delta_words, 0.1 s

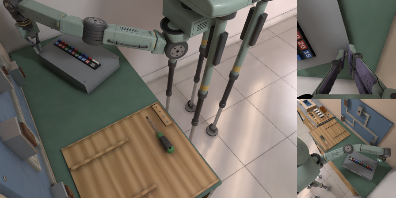R -568 816 937, 0 100 0, -81 0 -58, 7. Base. Camera 923, -1 80 60, 100 1 0

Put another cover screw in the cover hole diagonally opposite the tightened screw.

R down 6 away 1 tipaway 0 close 7 B500500500
